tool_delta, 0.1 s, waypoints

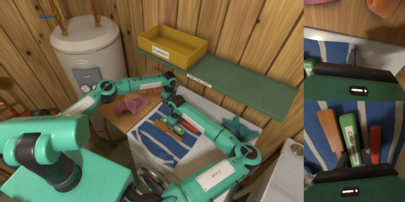R 109 873 565, 1 100 -1, 65 0 76, 46. L 84 886 769, 0 100 0, 65 0 76, 2. Base. Camera 899, -2 75 66, 100 3 0

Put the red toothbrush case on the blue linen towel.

R496508479501501499500 L499500500499500500498 B500500500
